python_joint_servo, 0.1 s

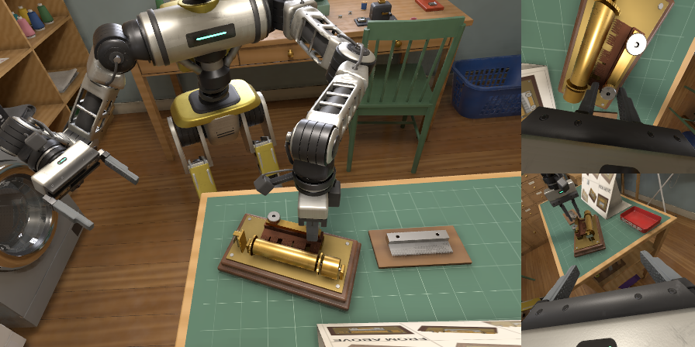R joints -5 38 34 126 -94 83 -30, 396 -303 978, 63 59 -50, 69 -73 0, 110. L joints 80 6 -74 55 -107 96 -72, 557 40 894, 0 0 -100, -88 48 0, 34. Torso joints 368. Base. Camera 891 -141 1413, -69 19 -70, 35 93 -10
right.servo_j([-0.090, 0.670, 0.596, 2.208, -1.639, 1.444, -0.518])
right.gripper.move(0.110)
left.servo_j([1.401, 0.106, -1.292, 0.955, -1.861, 1.680, -1.262])
left.gripper.move(0.034)
torso.move(0.368)
base.move(0.000, 0.000, 0.000)

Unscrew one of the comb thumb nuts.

right.servo_j([-0.091, 0.669, 0.596, 2.208, -1.640, 1.444, -0.520])
left.servo_j([1.402, 0.107, -1.296, 0.955, -1.858, 1.677, -1.768])
